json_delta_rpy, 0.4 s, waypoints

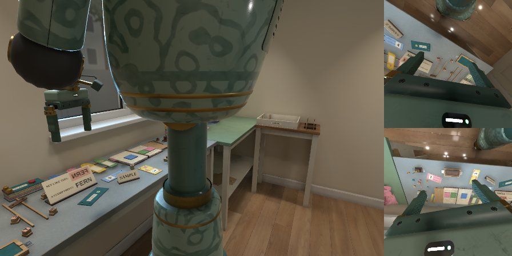R 165 -676 1193, 0 0 -100, 0 100 0, 110. L 347 -24 1108, 0 0 -100, 0 100 0, 110. Base. Camera -119 480 1268, 21 -95 -24, -98 -22 0

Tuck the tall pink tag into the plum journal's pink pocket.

{"right": {"position": {"x": 0.4, "y": -1.0, "z": -0.6}}, "left": {"position": {"x": 0.4, "y": -0.9, "z": 0.0}, "rotation": {"roll": 0.1, "pitch": 0.0, "yaw": 0.0}}, "base": {"forward": 4.4, "left": -49.5, "turn_left": -3.3}}
